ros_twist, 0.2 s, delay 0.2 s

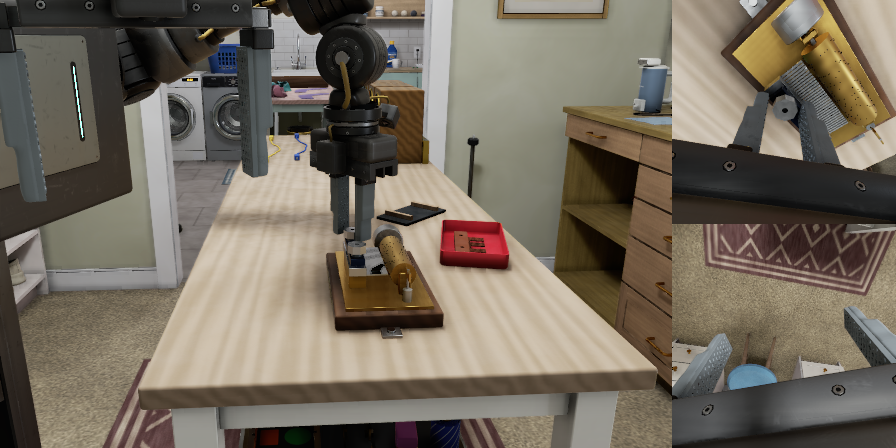R 500 -291 240, 0 0 -100, 71 71 0, 110. L 498 117 78, 0 0 -100, 85 -52 0, 31. Camera 700 -572 307, -29 91 -30, 95 31 0

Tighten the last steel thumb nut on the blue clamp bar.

right_twist: {linear: {x: 0.000, y: 0.000, z: 0.000}, angular: {x: 0.00, y: 0.00, z: 0.00}}
right_gripper: {position: 0.110}
left_twist: {linear: {x: -0.002, y: 0.004, z: 0.001}, angular: {x: 0.00, y: -0.01, z: 0.64}}
left_gripper: {position: 0.031}
